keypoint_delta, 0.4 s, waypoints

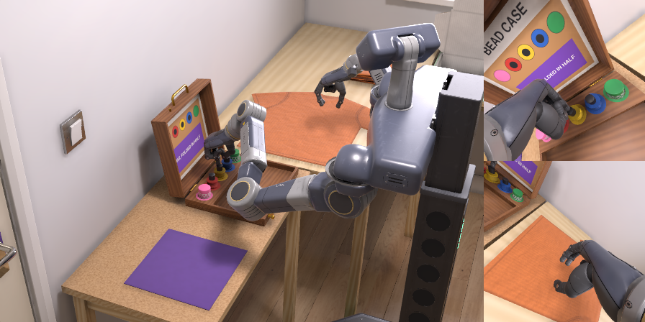R 296 1116 2066, 0 100 0, -92 0 40, 40, tips 15 19 124, 24 74 125, 6 75 125, -10 40 66, -22 39 60. L -75 1183 1807, -1 100 1, 92 1 -40, 0, tips 21 -44 80, 17 -51 126, 6 -43 75, -10 -40 67, -22 -39 60. Base. Camera 2030, 0 55 84, 100 0 0

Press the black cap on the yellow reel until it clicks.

R500501500504499498496499502t500500500i500500500m500500500r500500500l500499500 L501524497503500497503500497t500499500i500504499m500500500r500500500l500500500 B500500500
